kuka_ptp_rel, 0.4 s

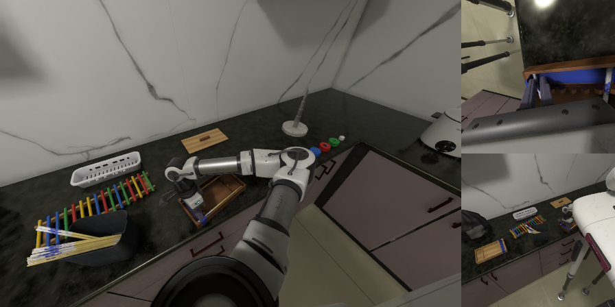R joints 52 91 -101 127 -81 95 -44, 545 33 892, -30 -17 -94, 82 45 -34, 10. Torso joints 682. Base. Head -14 43. Camera 251 -20 1479, 71 -17 -68, -24 -97 0

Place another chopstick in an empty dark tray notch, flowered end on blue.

PTP_REL {A1 -0.38, A2 2.69, A3 5.40, A4 0.52, A5 4.90, A6 1.67, A7 1.18}
GRIP(13.8)
